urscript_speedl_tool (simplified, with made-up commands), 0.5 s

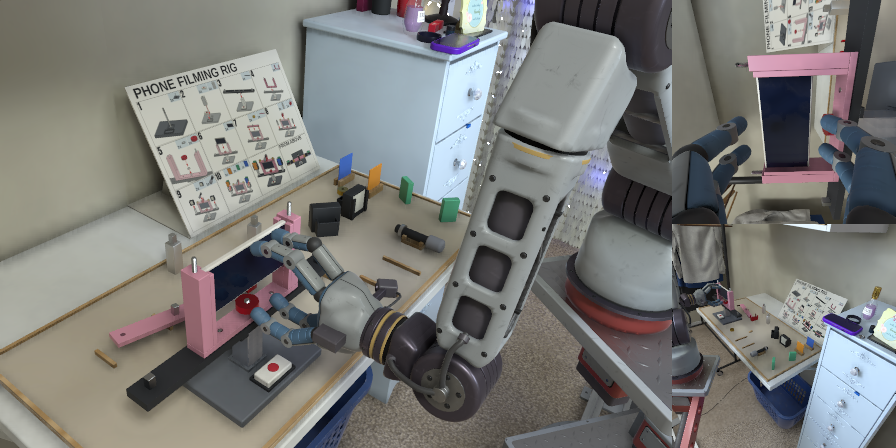R -49 422 551, -82 0 57, 0 100 -1, 81, tips 19 -48 147, 18 49 146, -18 49 146, -18 -48 147. Base. Camera 1429, 4 52 85, 100 -7 0

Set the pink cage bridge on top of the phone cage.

speedl(in_tool([0.002, -0.107, 0.026, -0.21, 0.00, 0.03]), a=5)
rq_move(142)
set_thumb([0.000, 0.024, 0.000])
set_index([0.000, -0.030, 0.000])
set_middle([0.000, -0.029, 0.000])
set_ring([0.000, 0.028, 0.000])
set_base([0.000, 0.000, 0.000])
